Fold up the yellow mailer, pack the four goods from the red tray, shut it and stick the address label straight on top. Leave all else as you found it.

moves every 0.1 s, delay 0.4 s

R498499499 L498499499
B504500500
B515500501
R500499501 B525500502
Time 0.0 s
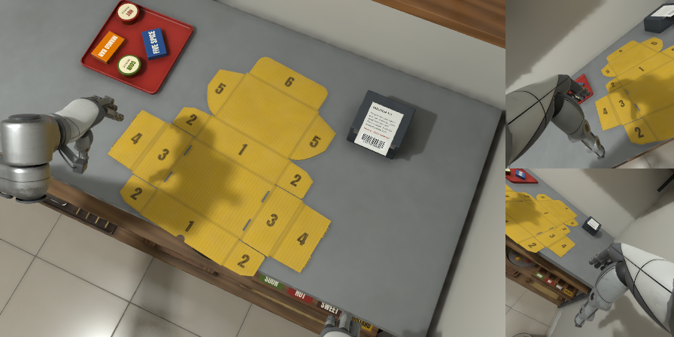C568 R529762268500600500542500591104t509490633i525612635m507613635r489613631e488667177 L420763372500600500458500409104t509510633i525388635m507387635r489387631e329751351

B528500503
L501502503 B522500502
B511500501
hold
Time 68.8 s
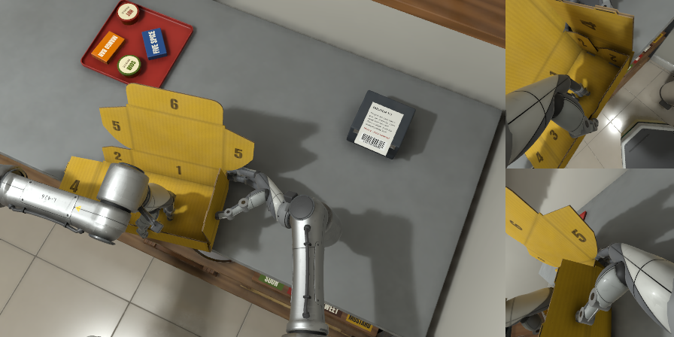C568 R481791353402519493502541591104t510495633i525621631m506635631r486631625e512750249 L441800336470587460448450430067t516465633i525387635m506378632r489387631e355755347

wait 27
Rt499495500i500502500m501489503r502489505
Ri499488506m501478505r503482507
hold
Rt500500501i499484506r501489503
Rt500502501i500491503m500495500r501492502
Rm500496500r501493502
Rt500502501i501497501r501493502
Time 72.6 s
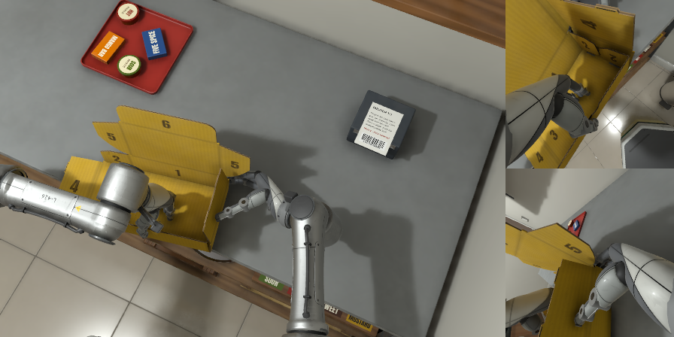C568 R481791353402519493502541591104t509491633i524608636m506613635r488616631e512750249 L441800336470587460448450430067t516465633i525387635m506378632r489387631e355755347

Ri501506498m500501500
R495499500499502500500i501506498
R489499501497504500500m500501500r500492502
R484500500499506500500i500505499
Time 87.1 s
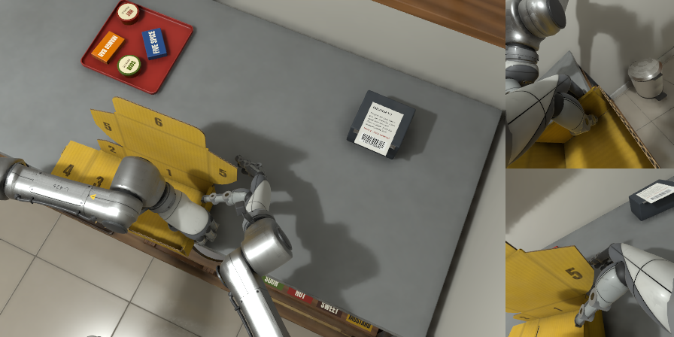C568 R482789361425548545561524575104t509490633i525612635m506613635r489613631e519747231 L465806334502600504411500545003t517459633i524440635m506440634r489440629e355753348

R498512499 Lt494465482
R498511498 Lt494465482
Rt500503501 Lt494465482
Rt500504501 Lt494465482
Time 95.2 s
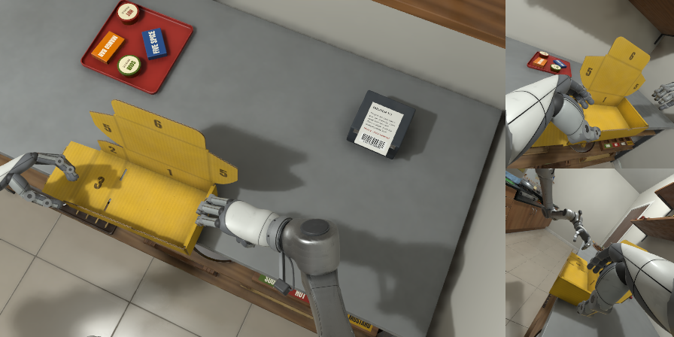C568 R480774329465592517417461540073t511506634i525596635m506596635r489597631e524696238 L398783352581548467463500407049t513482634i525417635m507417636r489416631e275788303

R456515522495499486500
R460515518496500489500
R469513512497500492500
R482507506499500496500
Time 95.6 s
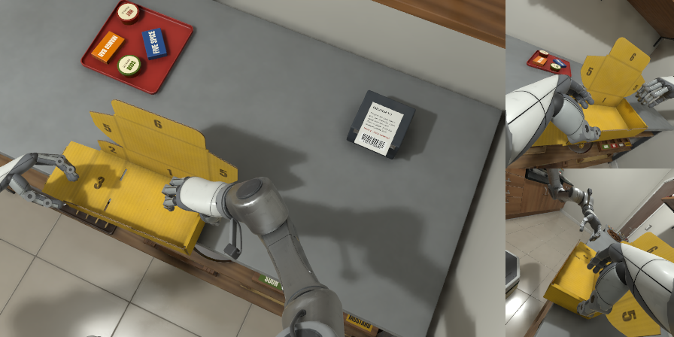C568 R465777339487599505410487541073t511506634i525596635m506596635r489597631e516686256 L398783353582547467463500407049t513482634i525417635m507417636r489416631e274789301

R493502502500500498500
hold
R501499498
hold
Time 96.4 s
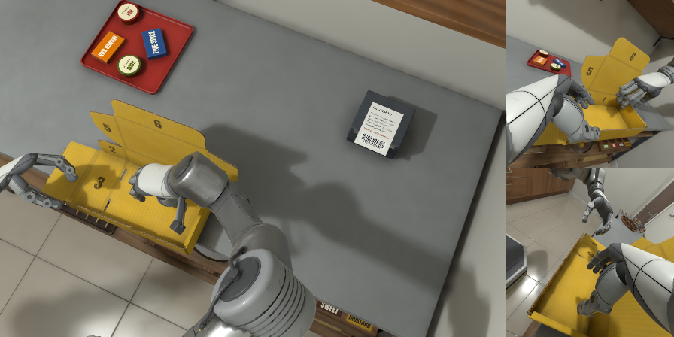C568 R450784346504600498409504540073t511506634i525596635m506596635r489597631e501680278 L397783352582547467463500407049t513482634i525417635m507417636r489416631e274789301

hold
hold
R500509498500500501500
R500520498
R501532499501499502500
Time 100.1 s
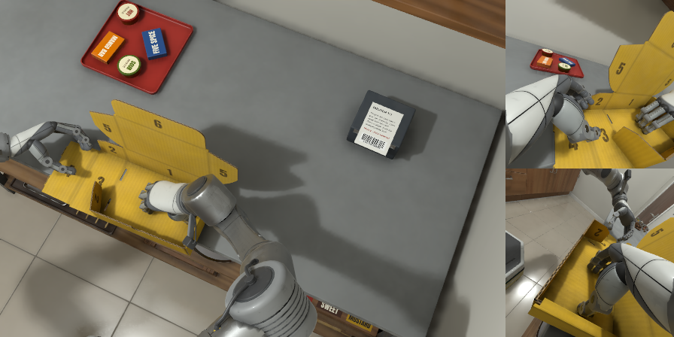C568 R450808346500600501408499539074t511506634i525596635m507595635r489597631e505703280 L397798379575556464457500410049t513482634i525417635m507417636r489416631e277778321

Ri500500501 L519501484499505499500
Rm499507503 L505501478499506499500
Ri500499501 L491500476499506498500
L491500473498506497500
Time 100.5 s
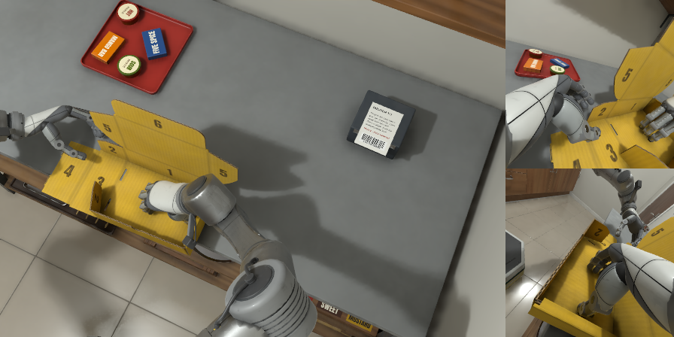C568 R450808346500600501408499539074t511506634i525596635m507595635r489597631e505703280 L405799386571555456448500415049t513482634i525417635m507417636r489416631e283769333

Rt501504501i500499500m499507502 L498501471497506497500
Rm499508502 L508501472497501497500
L517501474497495496500i499503500
L523501476497491496500
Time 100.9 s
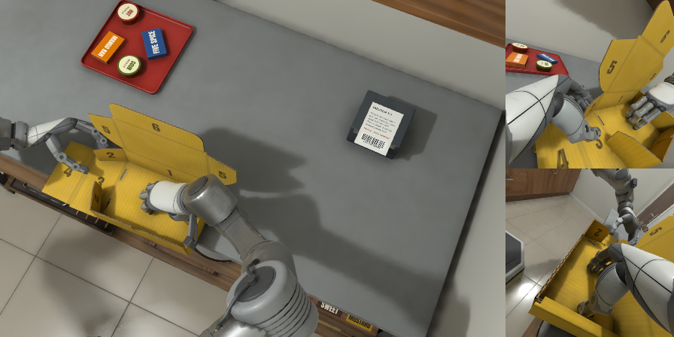C568 R450808346499600501408499539073t511506634i525596636m507595635r489597631e505703280 L406799376569553450441501419050t513482634i525414635m507417636r489416631e283769333

L525501480497489496500i500502500
Rm500502501 L523500486498489497500
Rt500509500i500497500m500499500 L519500492498491498500
Rt500514500i500494500m500497500 L511500496499494498500
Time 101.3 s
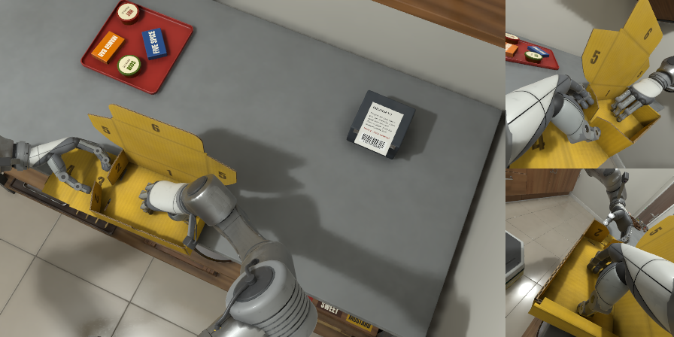C568 R450808346499600501408499539073t511506634i525596636m507595635r489597631e505703280 L410799365572547449442501418049t513482634i524416635m507417636r489416631e281775327

Rt501514500 Li500499500
Rt501513500
Rt500512500 Li500498500
Rt500510500i499496500m500498500
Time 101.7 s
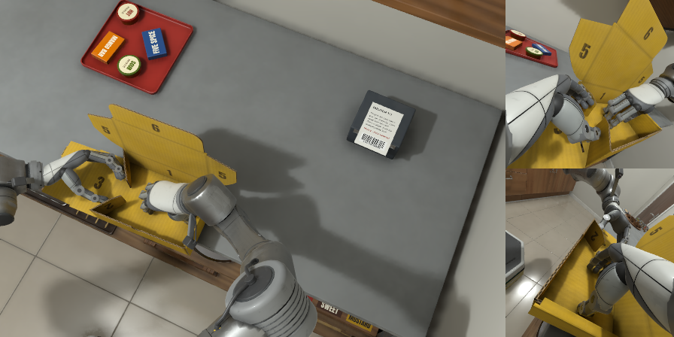C568 R450808346500600501408499539073t511506634i525596636m507595635r489597631e505703280 L419799360580542458454500411048t513482634i525418635m507417636r489416631e291790313

Rt500508500i499497500m500499500 Li501497500
Rt500507500 L501501501
Rt500506500i500498500m500500501
Rt500504500
Ri500499500 L501500500
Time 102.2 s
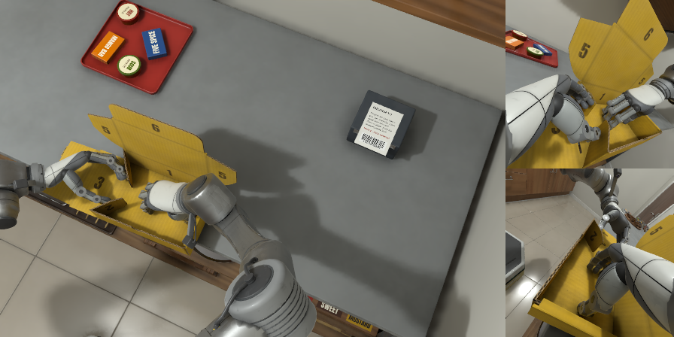C568 R450808346500600501408499539073t511506634i525595636m507594635r489597631e504703280 L419799360581542460455500411048t513482634i525418635m507417636r489416631e292792311

Rt500503500
Li500498501
Rm499501501
Rt500502500 L504501499500497500500t499504500i499495501m500496500r500497500
L509502497500493499500t499509500i499491500m500493500r500493500
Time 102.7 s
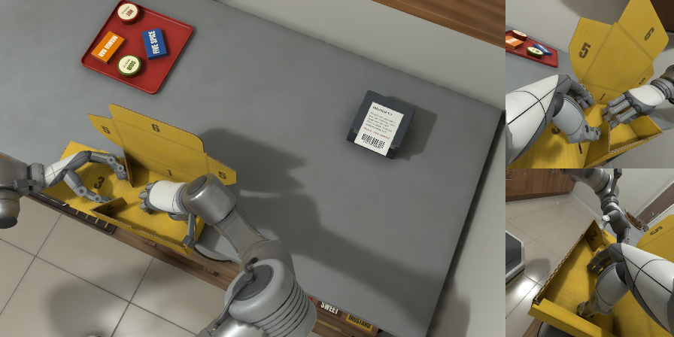C568 R450808346500600501408499539073t511506634i525595635m507594634r489597631e504703280 L419799360581542459455500411049t513482634i525416635m507417636r489416631e293792311

L511502495499493499500t498513500i499487499m500490500r500490500
L510501496t497516499i500484498m500489500r500489500
Rm500501501 L508500497500498500500t497518499i500482498m500489500r500489500
L506500498t497519498i500482498m500489500r500489500
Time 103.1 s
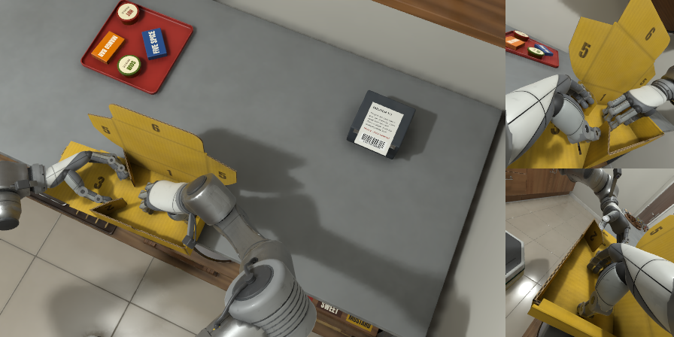C568 R450808346499600501408499539073t511505633i525595635m507594634r489597631e504703280 L420799360583542462458501409053t513483634i525414636m507415636r489414631e294793310

L504500498t497518497i500483498m500489500r500489500
L503500499t498516495i500484496m499489500r500490500
L497500501t498515494i500490496m499491499r500492500
L485499505500499499500i500495497
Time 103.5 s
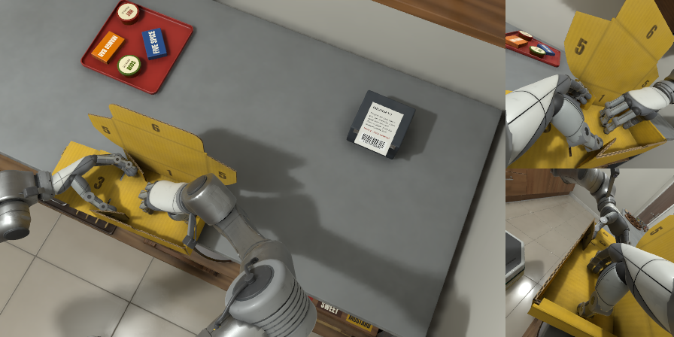C568 R450808346499600501408499539073t511505633i525595635m507594634r489597631e504703280 L424800359585541466463500407087t510502634i524395635m507401636r489400631e300799303

L470498512501498498500i500497498m500498500
L457498517501497497500t499510496i500501500
L450497519502496497500t499506498i500506503
L450496519505493496500t500499501
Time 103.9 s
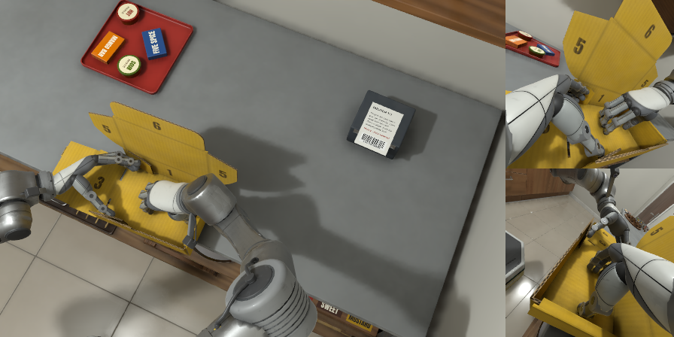C568 R450808346499600501408499539073t511506633i525596635m507595634r489597631e504703280 L424799359585541467463501407104t509510632i524382632m506388635r489388632e301799303

L453495518508491495500t501492504
L457496515510489495500t501492504i500502501
L460496513511487495500t501494503
L460496512511486494500
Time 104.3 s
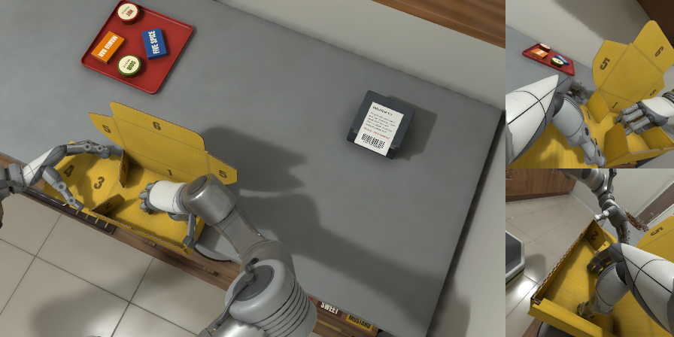C568 R450808346499600501408499539073t511505633i525595635m507594634r489597631e504703280 L405798367588538473469505405104t508520629i524384633m506387635r489387632e287795302

L462499511512487495500
L466504511513488495500
L471512510512489496500
L478522508511491497500
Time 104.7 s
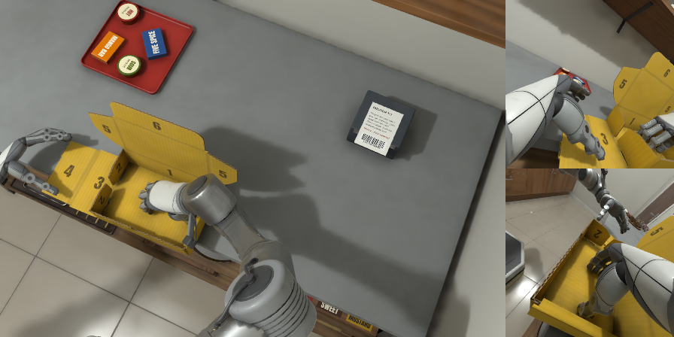C568 R450808346499600501408499539073t511505633i525595635m507594634r489597631e505703280 L386796374594534495487521403104t509511633i524387634m506387636r489387632e277795290

L491526503508494498500
L507524496
L520514491
L527501489
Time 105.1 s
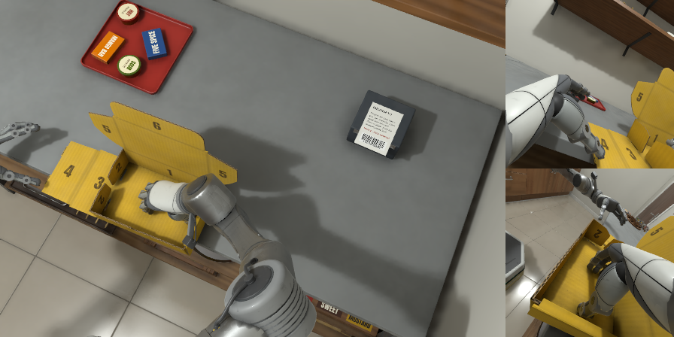C568 R450808346499600501408499539073t511505633i525595635m507594634r489597631e504703280 L371799379595527516505539408104t509510633i524387635m506387636r489387632e276797277

L526490491497500500500
L522480497492500499500
L519478502488500499500
L519482506484500499500t500499500
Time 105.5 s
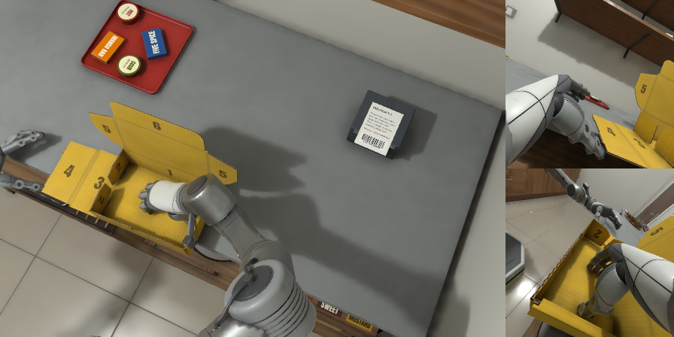C568 R450808346499600501408499539073t511505633i525595635m507594634r489597631e504703280 L375807377594525521508544410104t509510633i524387635m506387636r489387632e281800273

L520487509482500498500
L521489510482501498500e528505516
L523490511483502498500e520501525
L524492513482502497500e518499528
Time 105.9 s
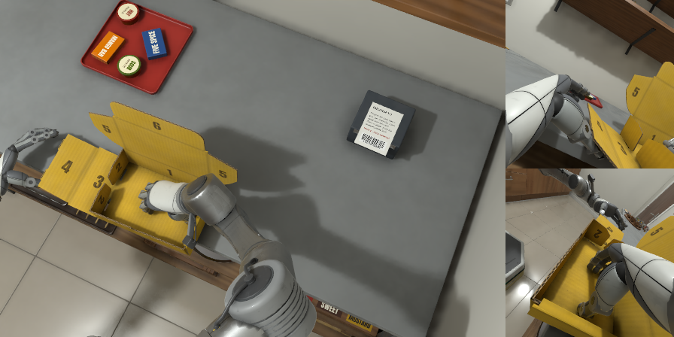C568 R450808346499600501408499539073t511505633i525595635m507594634r489597631e504703280 L385799377595526517509531405104t509511633i524387635m506387636r489387632e294805269

L528492513482502498500t500498501e516496533
L532490512483504499500e512493540
L535490511484506499500e514491542
L538489508486507500500e518490541
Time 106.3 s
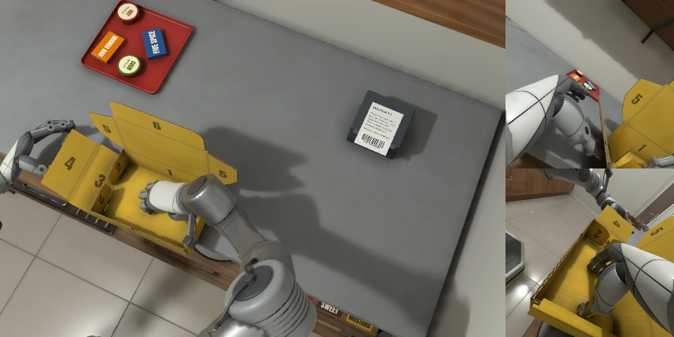C568 R450808346499600501408499539073t511505633i525595635m507594634r489597631e504703280 L394795381596526508507504400104t509511632i524387635m506387636r489387632e305807276

L536490503489508501500e518490534
L531493498493507501500e516492525
L526496495497506501500e513494515
L523500494500505500500
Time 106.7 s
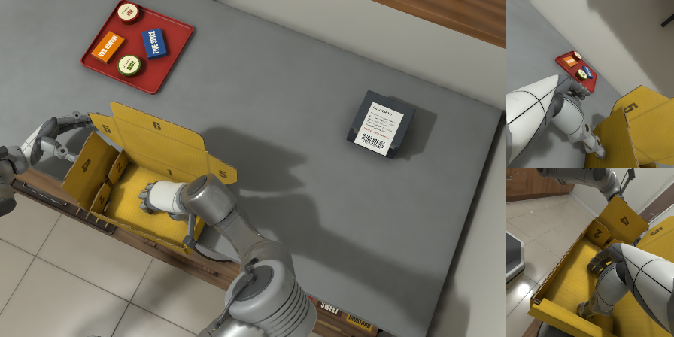C568 R450808346499600501408499539073t511505633i525595635m507594634r489597631e504703280 L408791386597523494499479402104t509510633i524387635m506387636r489387632e310804292

L521504494501504500500
L521509494501503500500t500499500
L519512494500502500500
L516515494500501501500
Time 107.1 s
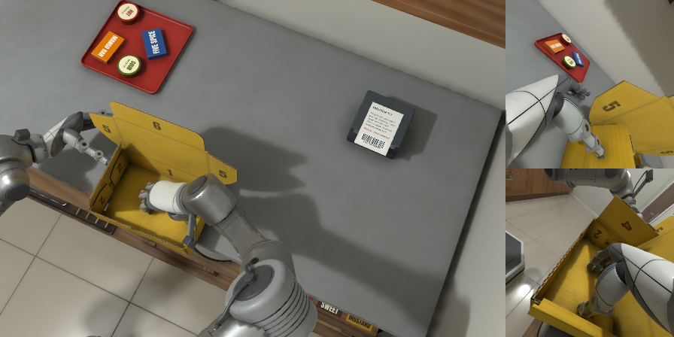C568 R450808346499600501408499539073t511505633i525595635m507594634r489597631e504703280 L421788384596523482489470405104t509510633i524387635m506387636r489387632e317801304

L511513496
L506507498501500500500
Lt500498500
Lt500497501
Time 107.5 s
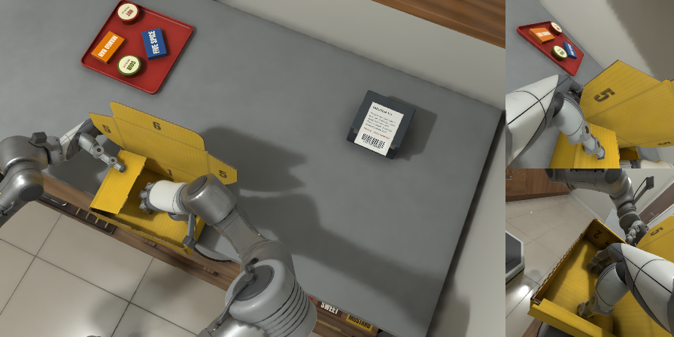C568 R450808346499600501408499539073t511505633i525595635m507594634r489597631e504703280 L429792382595523477484470406104t509511633i524387635m506387636r489387632e321800305

hold
R501505497t501513501i499494501m499495501r500492500 Lt501496501
R501496497t502529498i499485500m499490500
R501480498t504544492i498475498m499485499r500493500
R500462499t504543487i499474495m500482497r500497500 L499499499
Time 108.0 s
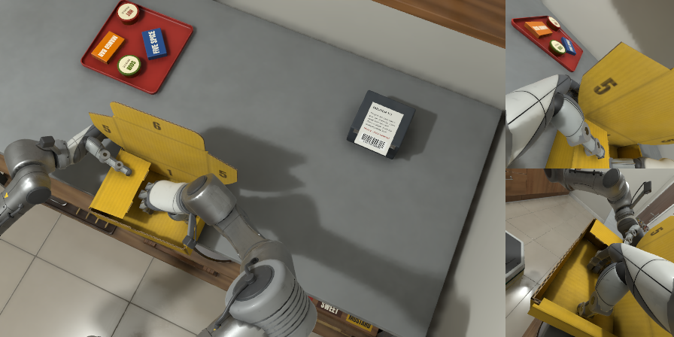C568 R450808346499600501408499539073t511505633i525595635m507594634r489597631e504703280 L431794381594523476483471406104t509510633i524387635m506387636r489387632e323800305

R495452499t497484502i501506500m500502501r500498500
R488453500501500500500
R490469501
hold
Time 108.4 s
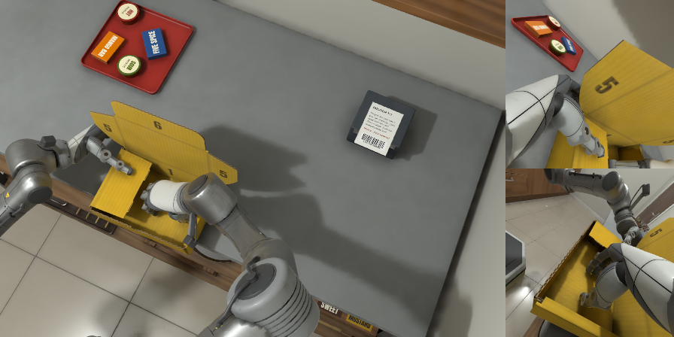C568 R451805346500600500408500539036t516531632i524581635m506585634r489589631e505699279 L431795382594523476484470406104t509509633i524387635m506387636r489387632e323801304

R499499500
hold
Rt500499500
R499499499 L499499499500500500500
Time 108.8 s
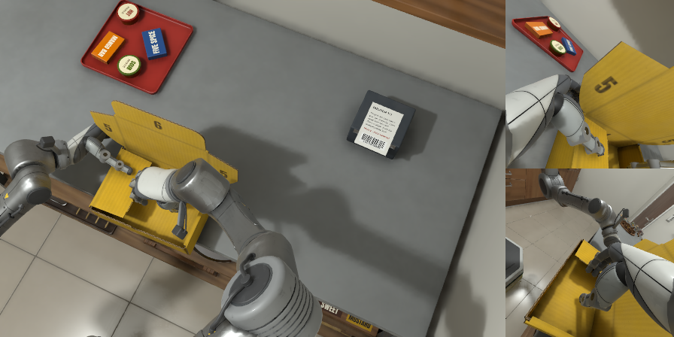C568 R448787346500600502408499539051t513519634i525586635m506586635r489587631e504685277 L431794381594523476484471406104t509507633i524387635m506387636r489387632e323801304

hold
hold
hold
hold
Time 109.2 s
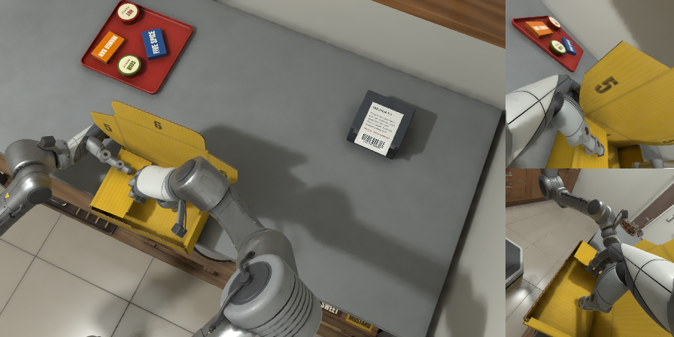C568 R448787347500600501408499539055t513515634i525587635m506587635r489587631e503685277 L431795381594523476484471406104t509508633i524387635m506387636r489387632e323801304

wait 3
R498498499
R494494500500500499500
R480486503501499498500
R465479506502499498500
R457481509503500499500
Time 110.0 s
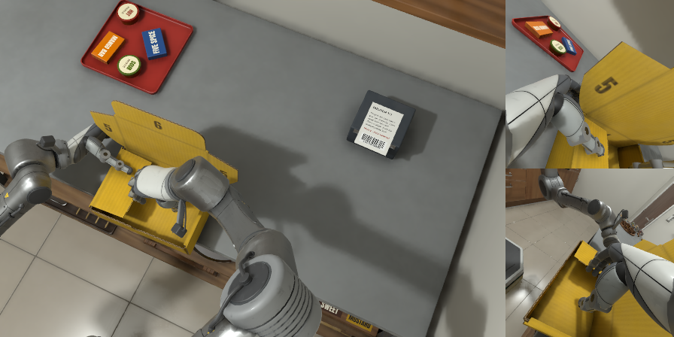C568 R448787347500600501408499539056t513515634i525587635m506587635r489587631e503685277 L431794381594523476484470406104t509508633i524387635m506387636r489387632e323801304

R455489511
R457502514502500500500
R461513515
R474518510
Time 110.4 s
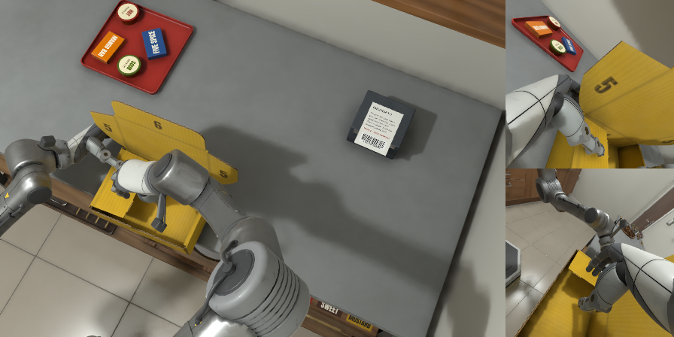C568 R437780348502600503408500538056t513515634i525587635m506587635r489587631e499680280 L431794381594523476484470406104t509508633i524387635m506387636r489387632e323801304

R486518505
R495511501
R499503499
R500500498500500500500
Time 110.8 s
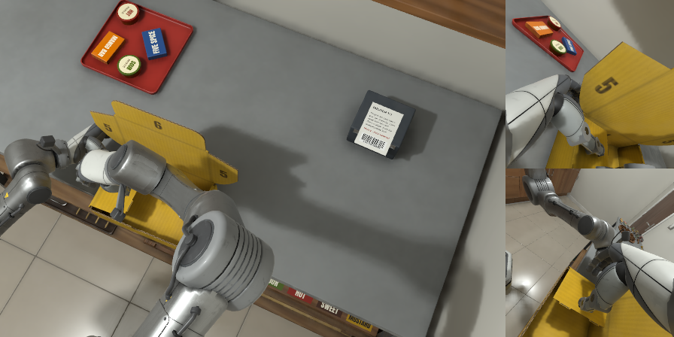C568 R420783355502600505408500538056t513515634i525587635m506587635r489587631e488679291 L431795381594523476484470406104t509508633i524387635m506387636r489387632e323801304

hold
R500499499
hold
hold
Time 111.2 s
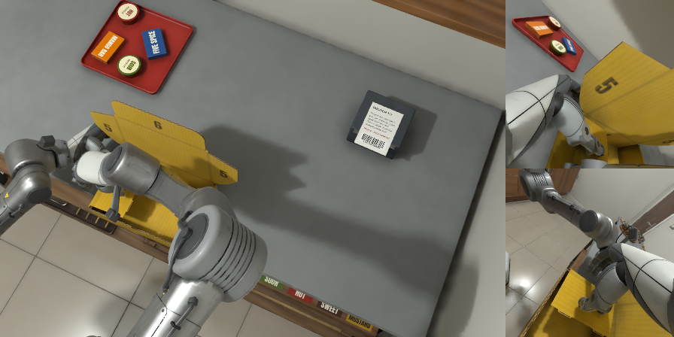C568 R418787355502600505408500538056t513515634i525587635m506587635r489587631e486684294 L431795381594523476484470406104t509508633i524387635m506387636r489387632e323801304

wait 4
R500501499t500501500
R500506499t501504500i500496500m500496500r500496500
R500511499t501507500i500493500m500493500r500493500
R499514500t502510500i500490500m500490500r500490500
R499515500t500503500i500497500m501497500r500495500 L499498500
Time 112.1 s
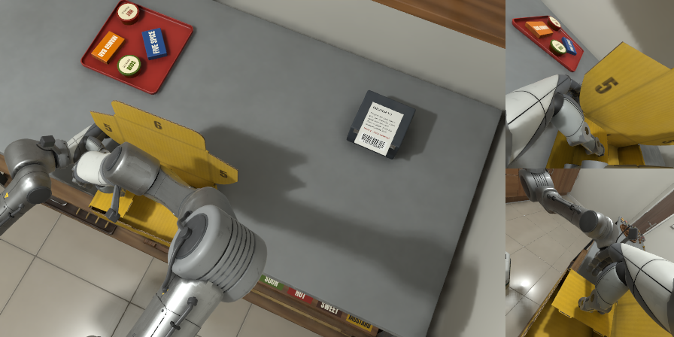C568 R418787355502600505408500538056t513515634i525587635m506587635r489587631e486684294 L431795381594523476484470406104t509508633i524387635m506387636r489387632e323801304

R499516499500499500500t500507499i499498500m500499499r500496500 L496492502502500503500t500501500
R499516499t500506499i499499500 L492486506504500507500t500503500
R498516499501499500500t500508498i500495499m500497499r500496500 L486485510505501511500
R497516500t500505499i500497499 L482486511505502514500t500502500
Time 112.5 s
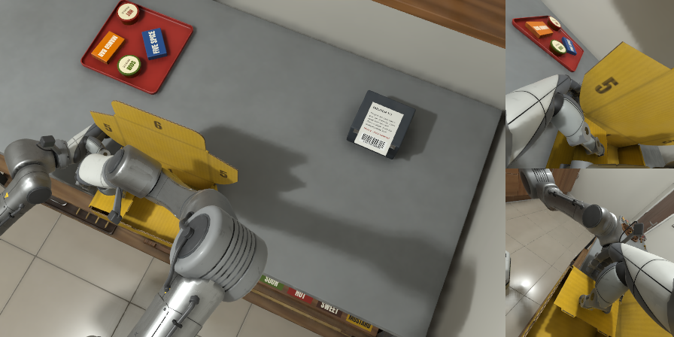C568 R418791355502600505408500538044t514521634i525580635m506580635r489581631e486687295 L431795381594523476484470406104t509507633i524387635m506387636r489387632e323801304

R497517500500499500500t500502500i500498500m500498500 L483488510504501514500
R497516499500498500500t499502500i500499500m500499500 L487491508503501511500
R498513499t500502500r500498500 L493495504502501506500
R499510499t500503500i500498500m500499500
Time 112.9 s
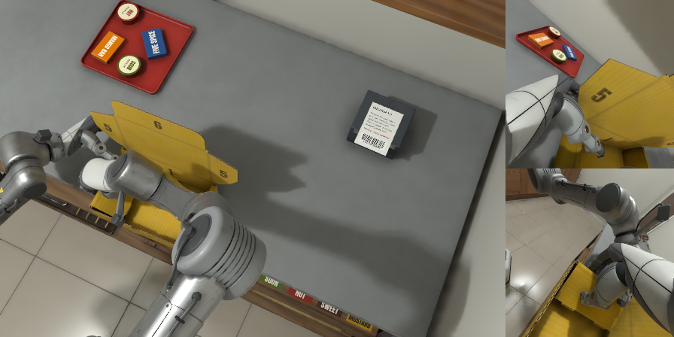C568 R417798356502600505407500537035t515527633i524577635m506579634r489576631e486693296 L427791384591533477486473405104t509509633i524387635m506387636r489387632e321798309

R499505499t500503500m500498500
R499502499t500505499i500497500r500498500
Rt500506499i500496499m500498500
Rt500507499i500496499m500498500r500498500
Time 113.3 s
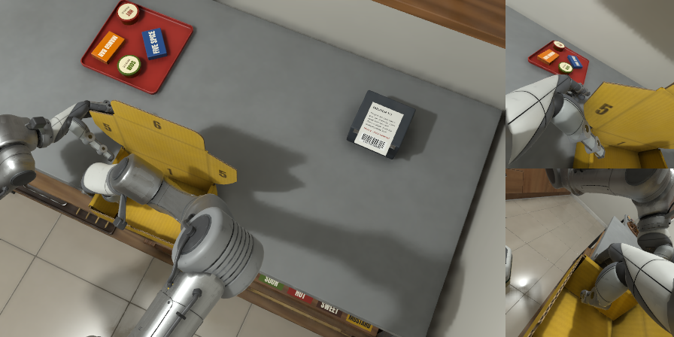C568 R416804356502600505406500535032t515528633i525575635m506577634r489574631e485699298 L421788388585549478489475404104t509510633i524387635m506387636r489387632e317794317

Rt500508499i500495499m500497500r500498499
Rt500508498i499495499r500497499
Rt500510498i499493499m500497500
Rt500511497m500496499
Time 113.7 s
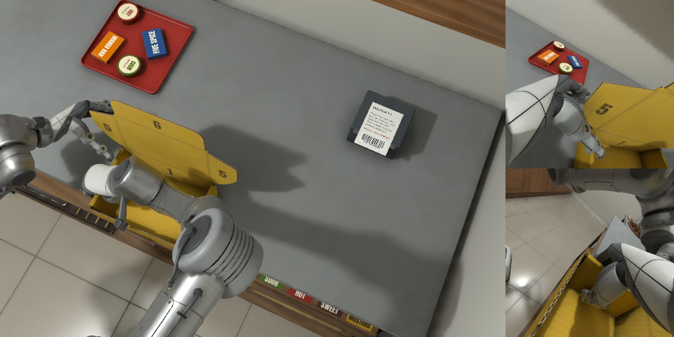C568 R416806356502600505406500535028t515530633i525574635m506575634r489572631e485701298 L421788388584549478489476404104t509510633i524387635m506387636r489387632e317794317

Rt500512497i500492499 L500498498
Rt500513497m500496499r500498500
Rt500509498i500495499m500498500r500499500
Rt499505499i499497499m500499500
Rt499503500i499498500 L499499499
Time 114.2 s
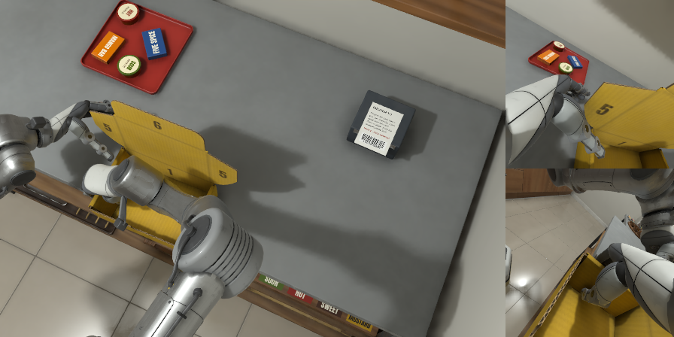C568 R416806356502600505406500535025t516532633i524572635m506572635r489571631e485701298 L421788388584549478489475404104t509510633i524387635m506387636r489387632e317794317

Rt499501500i500499500
R500500499500499500500t500511497i500493498m500497499r500498499
R500500499500497500500t501522492i499487496m500494498r500496499
R499500500500497500500t501523492
R498500500t501523492i498486496m500493498
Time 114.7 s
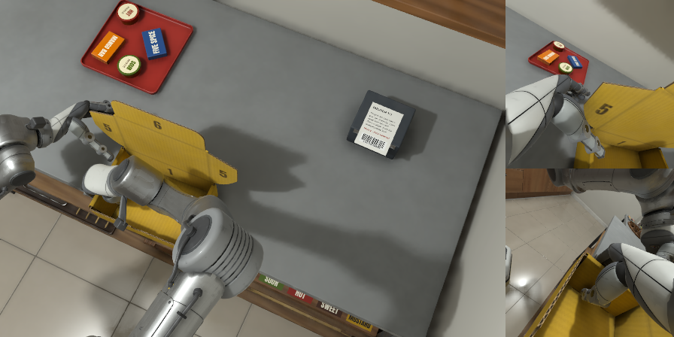C568 R416806356502600505406500535025t515531634i524572635m506572635r489571631e485701298 L421788388584549478489475404104t509510633i524387635m506387636r489387632e317794317

R497500500t501523492i498485496m500493498
R497500500t501525491i498484495m500492497r500497499
R497500500t501526490r500497499
R497500500t502527490i499484495
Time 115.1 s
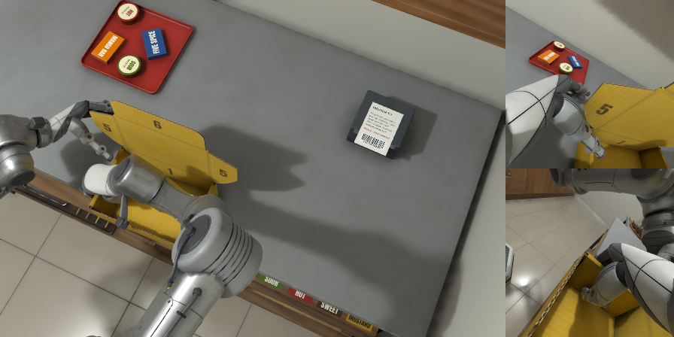C568 R416806356502600505405500533022t516533633i525571635m507571635r489570631e485701298 L421788388584549478489475404104t509510633i524387635m506387636r489387632e317794317

Rt502528489m499492497r500497499
Rt502529489i499482494m499491497
Rt501528489i498481494m499490497r500496499
R500499499t501526489i497481493m500490497
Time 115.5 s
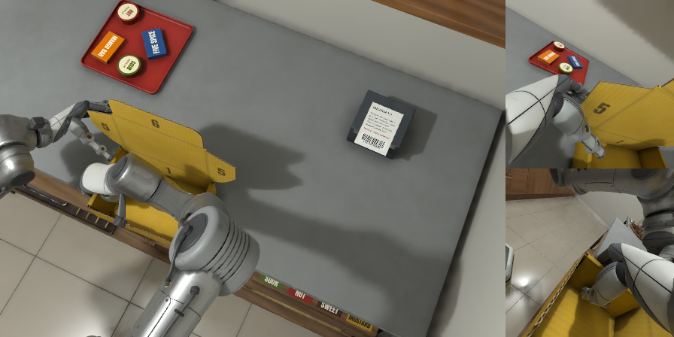C568 R415806357502600505405500532021t516533633i524570635m507570635r489570631e484701299 L421788388584549478489476404104t509510633i524387635m506387636r489387632e317794317

Rt500525489i497481493m500491497
Rt500524489i497482493m500492497r500498500
Rt500525488i498481493m500492497
Rt500527487i498480492m500491497
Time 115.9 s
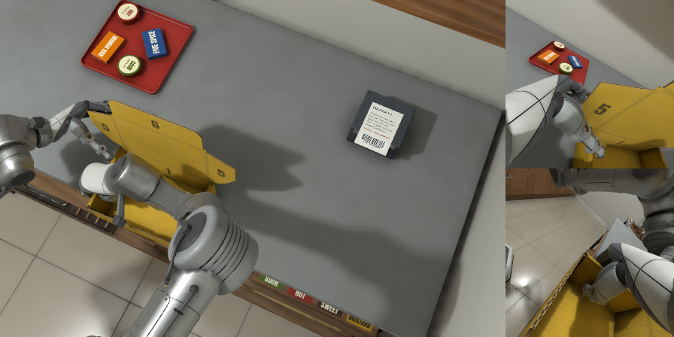C568 R414806357502600505405500532009t517541632i525566634m506566634r489567630e484701299 L421788388584549478489475404104t509510633i524387635m506387636r489387632e317794317

Rt500529485i498479491m500490496r500498500
R500499500t501531484i497479491m499489496 L501499500
R501499502t501533483i496479491r500497500 L502499502
R503499506t501534482i495478490m499488495r500497499 L504499506
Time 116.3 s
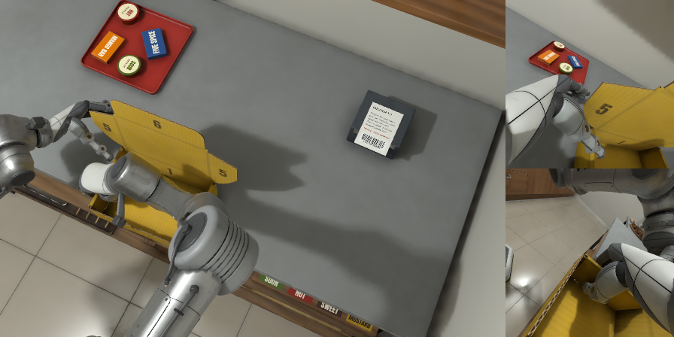C568 R414806357502600505405500532004t518544632i524564634m506563633r489564630e484701299 L421788388584549478489475404104t509510633i524387635m506387636r489387632e317794317

R505499511t501535481r500496499 L505499510500501500500
R507499514t501535481 L507499514
R508499517500501500500t501536481i490483492 L509499517
R509500518t501536480 L510499518
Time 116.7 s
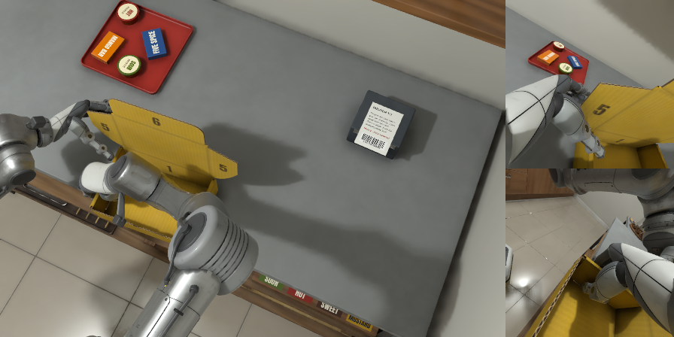C568 R414806357502600505405500532003t517543632i527562634m506562634r489563630e483701299 L421788388584549478489476404104t509510633i524387635m506387636r489387632e317793317

R510499519500501500500t501536481i492481491r500494498 L510498518501501500500
R509499518t501535481i498477489 L509499517
R507499515500501500500t500534481r500499500 L508499515
R506499511t500534481 L506498511500500500500
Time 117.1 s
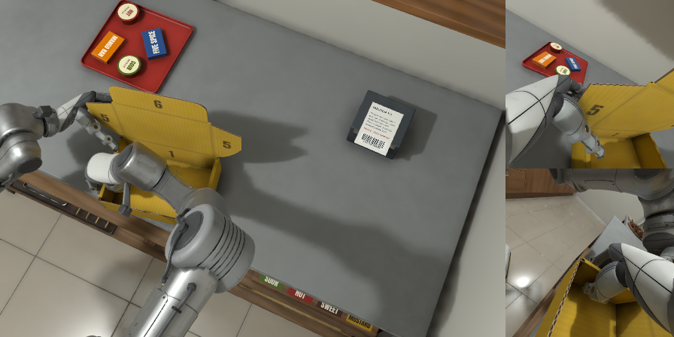C568 R417806364502600505406500533003t517542633i529560634m507562634r489564631e482703300 L424788394584549477488475404104t509510633i524387635m506387636r489387632e320790322

R504500507t500534481r500499500 L504498507
R502499504501501499500t500534481 L502499504
Rt499534481r500498500
Rt499534481
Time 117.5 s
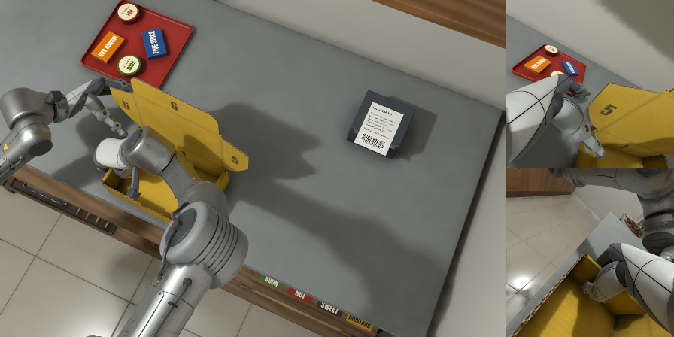C568 R421806372501600504406500534003t517543632i522563635m506561634r489560630e479705302 L429788402584549476486476404104t509510633i524387635m506387636r489387632e325786327

Rt499534481r500498499
Rt499534481r500497499
Rt498534481 L503500498500502500500
Rt498534481r500498499 L508503498500505500500
